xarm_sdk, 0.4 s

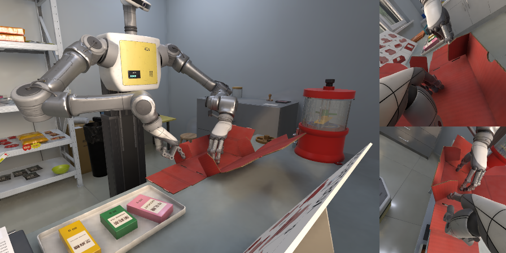R 541 -206 839, -6 -21 -98, 29 93 -22, 0, tips 29 91 94, 36 149 111, 6 43 70, -11 40 63. L 605 36 817, 1 -2 -100, -32 95 -2, 100, tips 9 7 133, 25 -108 136, 6 -110 135, -12 -109 131. Base. Camera 1114 -641 1165, -68 69 -25, 71 70 0
right.set_servo_cartesian([541.1, -205.5, 838.9, -167.4, 0.1, 162.8])
right.set_gripper_position(0)
right.move_thumb(28.9, 91.0, 94.1)
right.move_index(36.0, 149.3, 110.5)
right.move_middle(5.9, 43.0, 69.9)
right.move_ring(-10.6, 40.5, 63.4)
left.set_servo_cartesian([605.2, 36.5, 816.5, -178.7, 0.4, -161.2])
left.set_gripper_position(819)
left.move_thumb(9.2, 7.5, 133.2)
left.move_index(24.9, -107.7, 135.7)
left.move_middle(6.2, -109.5, 134.6)
left.move_ring(-11.9, -109.3, 131.5)
base.move(0.0, 0.0, 0.0)

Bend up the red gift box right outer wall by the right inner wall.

right.set_servo_cartesian([504.7, -252.3, 827.7, -178.5, 0.7, 148.7])
right.move_thumb(28.5, 90.1, 93.9)
right.move_index(28.9, 154.1, 105.1)
right.move_middle(6.3, 43.2, 68.5)
right.move_ring(-11.0, 40.2, 64.2)
left.set_servo_cartesian([603.9, 38.7, 807.8, -179.1, -0.1, -161.2])
left.set_gripper_position(795)
left.move_thumb(9.2, 4.9, 133.8)
left.move_index(24.6, -106.9, 135.7)
left.move_middle(6.2, -108.5, 135.6)
left.move_ring(-11.8, -109.5, 131.4)
